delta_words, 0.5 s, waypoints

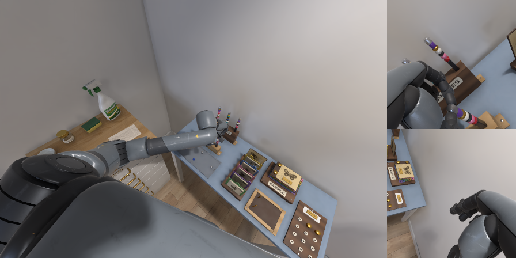R 708 197 -139, 1 96 -28, 13 28 95, 96, tips 17 -13 122, 29 106 123, 6 107 125, -18 107 121. L 134 600 410, -2 100 2, -73 0 -68, 1, tips 17 -32 107, 25 -56 109, 6 -44 68, -13 -40 60. Base. Head 22 53. Camera 1558, 0 80 60, 100 0 0

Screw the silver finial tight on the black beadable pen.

R right 0t500500500i500500500m500500500r500500500 L right 5 down 1 near 1 tipnear 1 cw 60 close 1t501493498i499507496m500499496r500499497 B500500500 E500500
